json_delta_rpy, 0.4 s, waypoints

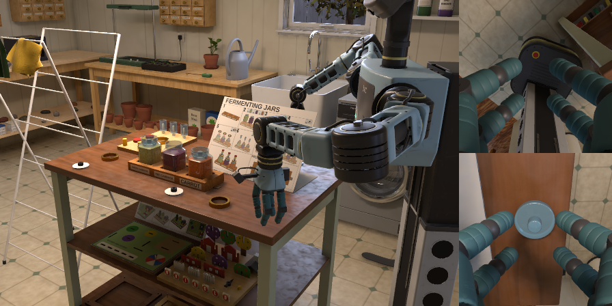R 255 -551 75, 0 0 -100, -49 -87 0, 34, tips 19 -25 131, 19 25 131, -19 25 131, -19 -25 131. L 365 208 151, 0 0 -100, 34 -94 0, 22, tips 18 19 131, 19 -19 131, -19 -18 131, -19 19 131. Base. Camera 379 1221 678, 8 -94 -34, -100 -8 1

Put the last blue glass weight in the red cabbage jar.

{"right": {"position": {"x": -25.3, "y": 13.3, "z": -27.9}, "thumb": {"thumb_x": 0.0, "thumb_y": -0.2, "thumb_z": -0.1}, "index": {"index_x": 0.0, "index_y": 0.0, "index_z": -0.1}, "middle": {"middle_x": 0.0, "middle_y": -0.8, "middle_z": 0.0}, "ring": {"ring_x": 0.0, "ring_y": 0.8, "ring_z": 0.0}}, "left": {"position": {"x": -0.1, "y": -0.1, "z": 0.1}, "thumb": {"thumb_x": 0.0, "thumb_y": -0.1, "thumb_z": 0.0}, "index": {"index_x": 0.0, "index_y": -0.6, "index_z": -0.3}, "middle": {"middle_x": 0.0, "middle_y": -0.1, "middle_z": 0.0}, "ring": {"ring_x": 0.0, "ring_y": 0.1, "ring_z": -0.1}}, "base": {"forward": 0.3, "left": 0.1, "turn_left": 0.0}}
